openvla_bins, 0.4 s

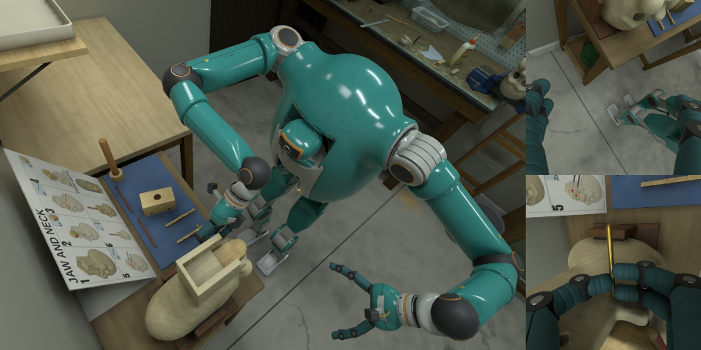R -139 163 694, -51 71 48, 57 -14 81, 0, tips 0 -9 130, 12 7 131, -12 7 131. L 178 297 650, -69 19 70, -1 -97 26, 126, tips 0 75 145, 12 -74 147, -12 -74 147. Base. Camera 1620, 20 -56 -80

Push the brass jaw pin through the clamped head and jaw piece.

128 128 128 128 128 128 14 128 121 129 128 135 130 128 135 130 128 128 128 128 128 128 255 128 128 128 128 128 128 128 128 128 128 128 128
